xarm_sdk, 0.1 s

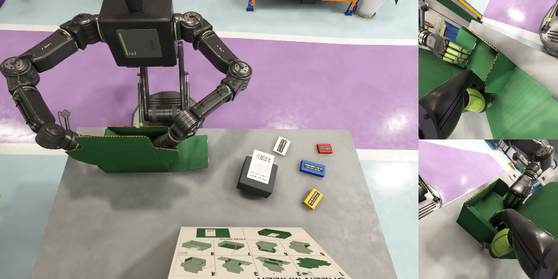R 533 -113 831, 2 4 -100, -14 99 3, 38, tips 15 27 123, 20 81 125, 4 79 124, -12 74 121, -27 77 109. L 557 113 819, 34 7 -94, 16 98 14, 0, tips 15 -37 124, 20 -50 125, 4 -50 124, -13 -48 122, -27 -48 108. Base. Camera 922 244 1657, -46 3 -89, 5 100 2
right.set_servo_cartesian([532.8, -113.4, 830.6, 178.2, 1.4, -171.8])
right.set_gripper_position(336)
right.move_thumb(14.8, 27.1, 122.9)
right.move_index(20.3, 81.3, 124.9)
right.move_middle(3.8, 78.9, 124.4)
right.move_ring(-12.4, 74.1, 121.1)
right.move_little(-27.4, 76.9, 109.4)
left.set_servo_cartesian([556.8, 113.0, 819.4, 171.8, 18.6, 168.1])
left.set_gripper_position(0)
left.move_thumb(15.4, -37.3, 124.4)
left.move_index(19.5, -49.8, 125.2)
left.move_middle(4.1, -49.9, 123.9)
left.move_ring(-12.9, -48.2, 121.8)
left.move_little(-27.5, -48.5, 108.4)
base.move(0.0, 0.0, 0.0)

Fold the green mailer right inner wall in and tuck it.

right.set_servo_cartesian([529.8, -119.5, 824.5, 179.2, 0.8, -171.5])
right.set_gripper_position(206)
right.move_thumb(16.9, 46.5, 116.2)
right.move_index(20.9, 64.8, 123.0)
right.move_middle(4.3, 70.9, 123.2)
right.move_ring(-11.8, 70.5, 120.5)
right.move_little(-27.5, 76.7, 109.4)
left.set_servo_cartesian([556.9, 115.6, 809.9, 171.2, 18.0, 168.1])
left.move_thumb(23.2, -65.8, 111.6)
left.move_index(19.0, -35.8, 118.9)
left.move_middle(4.6, -47.2, 122.2)
left.move_ring(-12.5, -46.5, 121.1)
base.move(-0.1, 0.0, 0.0)
